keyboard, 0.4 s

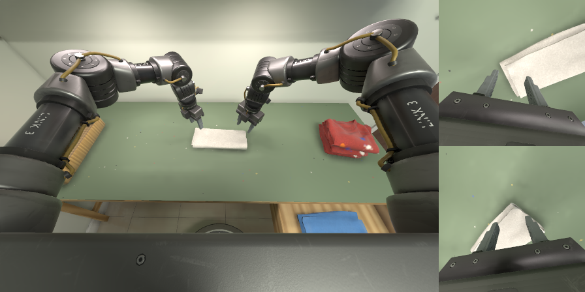R 122 525 493, -11 99 10, 73 15 -67, 56. L -114 526 514, 11 99 8, 73 -3 -68, 56. Base. Head 0 54. Camera 1384, 0 81 58, 100 0 0

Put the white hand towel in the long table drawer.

R> s11 i2 q14 l1 L> a3 s13 k2 q14 l2
